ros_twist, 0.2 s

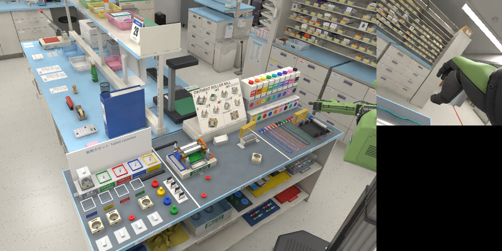R 222 -754 183, -35 -55 -76, -39 -66 65, 52, tips 15 13 125, 23 81 125, 6 81 125, -10 40 66. Base. Camera 324 1293 1209, 38 -71 -58, -86 -51 5

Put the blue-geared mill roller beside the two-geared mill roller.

twist: {linear: {x: 0.095, y: 0.020, z: -0.120}, angular: {x: 0.57, y: -0.29, z: -0.13}}
gripper: {position: 0.053}
thumb: {thumb_x: 0.000, thumb_y: 0.000, thumb_z: 0.000}
index: {index_x: 0.000, index_y: 0.000, index_z: 0.000}
middle: {middle_x: 0.000, middle_y: 0.000, middle_z: 0.000}
ring: {ring_x: 0.000, ring_y: 0.000, ring_z: 0.000}
cmd_vel: {linear: {x: 0.000, y: 0.000}, angular: {z: 0.00}}
